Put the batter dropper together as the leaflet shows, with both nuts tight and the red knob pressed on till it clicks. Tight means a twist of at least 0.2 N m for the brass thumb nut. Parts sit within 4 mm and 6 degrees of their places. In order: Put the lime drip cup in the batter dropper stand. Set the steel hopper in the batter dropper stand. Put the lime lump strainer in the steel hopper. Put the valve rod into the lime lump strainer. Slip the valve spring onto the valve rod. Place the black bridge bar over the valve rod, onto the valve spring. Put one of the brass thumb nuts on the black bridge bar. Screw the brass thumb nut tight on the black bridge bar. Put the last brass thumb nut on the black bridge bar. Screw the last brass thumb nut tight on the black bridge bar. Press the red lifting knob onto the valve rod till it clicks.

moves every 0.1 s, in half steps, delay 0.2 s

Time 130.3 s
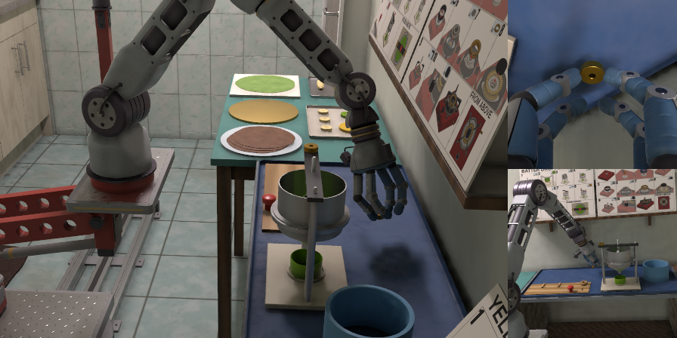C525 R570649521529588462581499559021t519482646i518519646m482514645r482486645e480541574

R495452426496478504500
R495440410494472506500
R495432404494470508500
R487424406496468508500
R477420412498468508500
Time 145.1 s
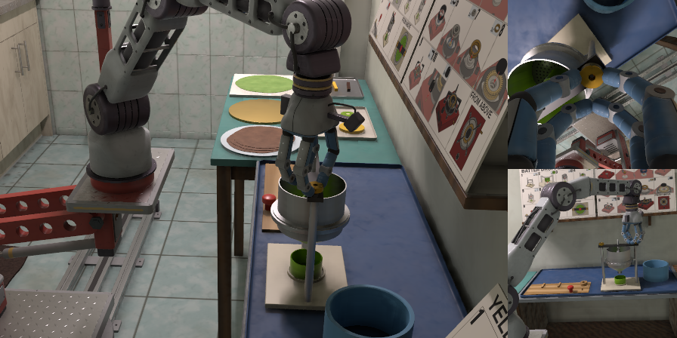C525 R525608471500600500422500437019t518482646i518517646m482506642r482493642e464545543

R522498502500622500500t501510496i499483493m500496498
R522500498498624500500i499484493r500504498
R520500494498616500500
R512500494500574500500
R506498498i499483494
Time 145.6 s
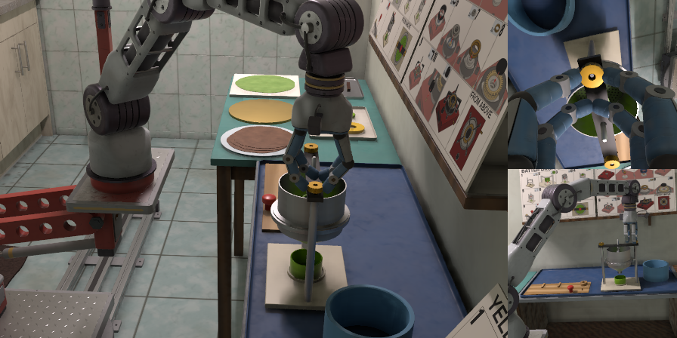C525 R530608472500600500409500543019t519483646i518518646m482506642r482493642e468548542

Rt500510496i499482493m500495497r500505497
hold
Rt500508497i499486495m500496498r500504498
R500500500498492500500t500503499i500495499m500499500r500501500
R498500502498480500500t500499500i500501500m500500501r500500501
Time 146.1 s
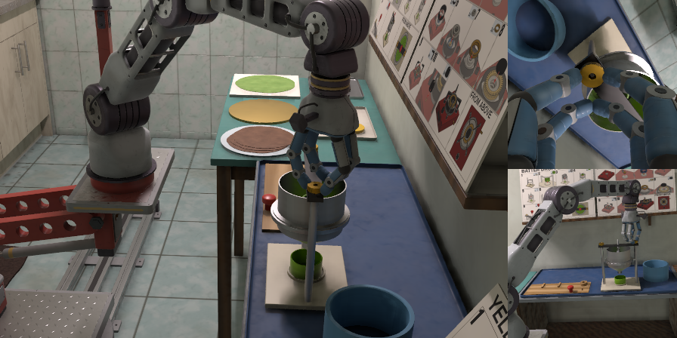C525 R531608471500600501421500561019t519483645i518518646m482506642r482494642e468549541

R492498504500440498500m500501500r500499500
R486500504500400498500t500499500m500501500r500499500
R482500502500380500500t500499500i500500499m500501500r500499500
R482500500500376500500t500497500i500501499m500503500r500497500
R482500496500376500500i500502500m500503500r500497500
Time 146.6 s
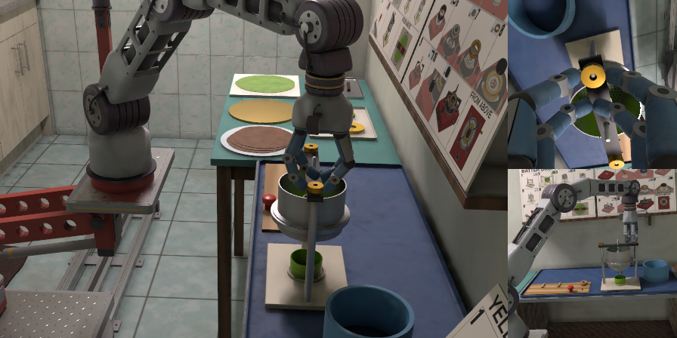C525 R528608472500600500400500492024t519481646i518521646m482508643r482492642e466546543

R482500492500376498500t500499500i500502500
R486500486500376500500t500501500
R488500484500376500500m500501501r500499501
R494502484500376500500t500499500i500499500m500508502r500493502
R496498482500378500500m500510503r500491503
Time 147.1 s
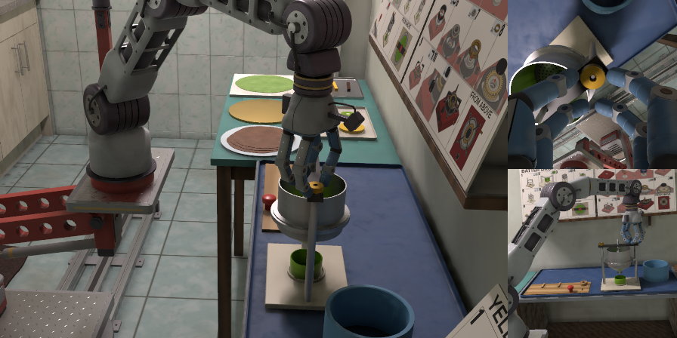C525 R524608469500600500454500411028t519479646i518523646m482511643r482489643e464546542

R500500482500378500500t500498501i500500501m500510503r500491503
R504500482502376500500r500493502
R508502482502376500500m500504501
R512500484500376498500
R516500488500376498500
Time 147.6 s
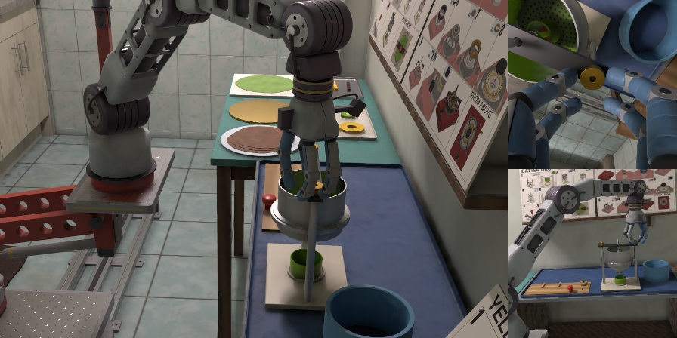C525 R525608464500600500568500426030t519477647i518523647m482522646r482478646e466550538

R518500492500376500500
R518502496500376500500
R518500502500376498500
R518500506500378498500
R518500508500378500500
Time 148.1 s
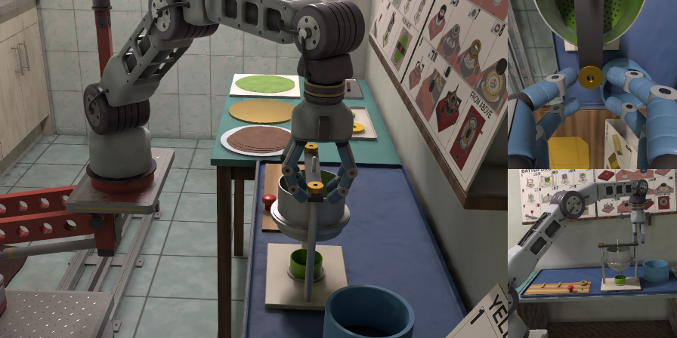C525 R529608463501600500596499529030t519477647i518523647m482523646r482478646e469554536

R516500512500376500500
R512500516500376500500
R506498518500376498500
R504500518500376498500
R500500518500376500500
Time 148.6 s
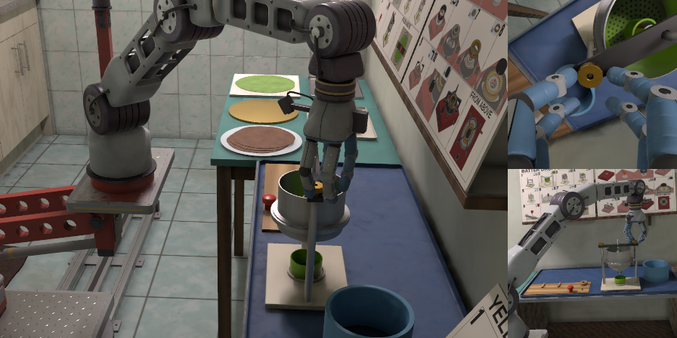C525 R532608466501600500527500596030t519477647i518523647m482523646r482478646e471554537

R496500518500384500500
R496498512500426500500
hold
R500502500500496500500
hold
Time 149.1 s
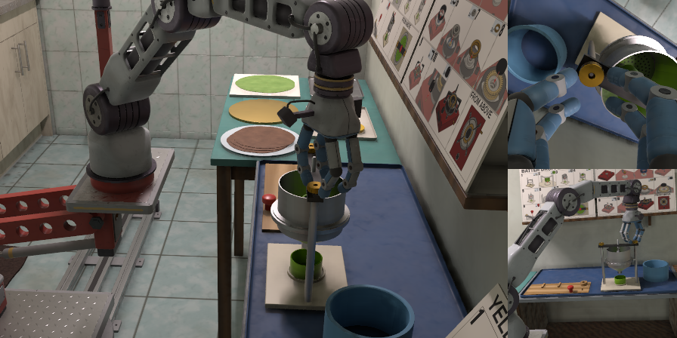C525 R532608470500600500451500587030t519477647i518523647m482523646r482478646e469551540

hold
R500498498500504500500t500502500i500497499m500499500r500501500
R500498496500508500500t500505500i500494499m500496500r500504500
R500500496500510500500t500505500
R500502498500520500500t500504500i500499500m500496500r500504500
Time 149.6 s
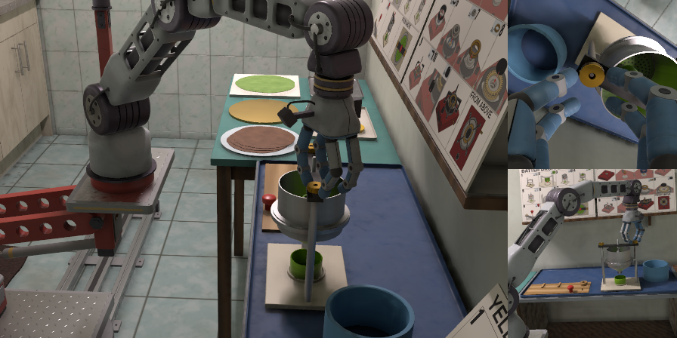C525 R532608469500600500454500589026t519479647i518521647m482522646r482479646e469551540

R502502492500558500500t500502499i500497499
R504502486500598500500t500507497i500489496m500491497r500508497
R502500482500618500500t500512495i500482493m500485494r500515494
R496498482500622500500t500514495i500481493m500483493r500516493
R492500482500622500500t500515494i500481493r500512495
